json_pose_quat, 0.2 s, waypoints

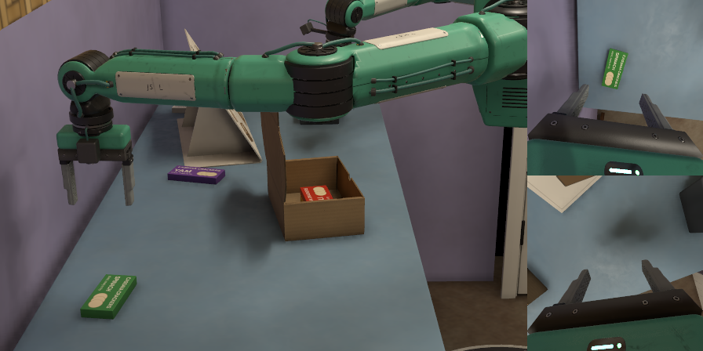R 518 -280 153, 18 0 -98, -1 -100 0, 87. L 713 561 196, 1 -2 -100, -98 -20 -1, 86. Base. Camera 48 1714 727, 29 -89 -36, -95 -30 -4
{"right": {"position": [0.518, -0.280, 0.153], "rotation": [0.000, -0.996, 0.005, -0.089], "gripper": 0.087}, "left": {"position": [0.713, 0.561, 0.196], "rotation": [0.005, 0.775, -0.632, 0.013], "gripper": 0.086}, "base": [0.000, 0.000, 0.000]}

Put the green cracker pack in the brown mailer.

{"right": {"rotation": [0.001, -0.996, 0.005, -0.089]}, "left": {"position": [0.721, 0.565, 0.140], "rotation": [0.002, 0.758, -0.653, 0.011]}}
